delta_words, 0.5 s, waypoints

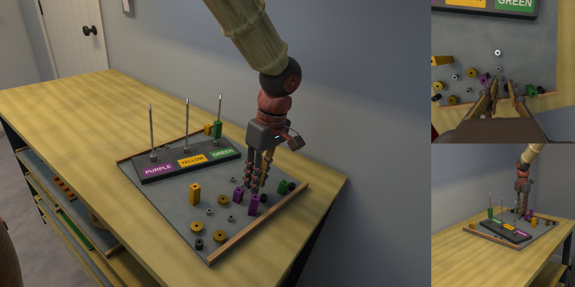R 140 434 501, 0 100 0, 81 0 59, 23. Base. Camera 496, 4 54 84, 100 -8 0

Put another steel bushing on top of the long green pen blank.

R down 28 away 2 close 15 B500500500
